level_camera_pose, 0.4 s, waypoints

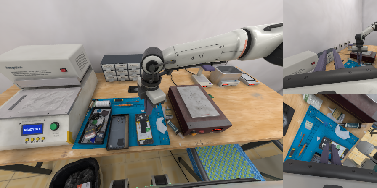R 32 387 260, 0 100 0, 45 0 -89, 9. L -370 125 195, 62 -1 79, 79 0 -62, 24. Base. Head -5 46. Camera 479, 0 72 70, 100 0 0
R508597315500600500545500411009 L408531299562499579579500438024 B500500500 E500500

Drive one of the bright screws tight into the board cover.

R508596315500600500594500466000
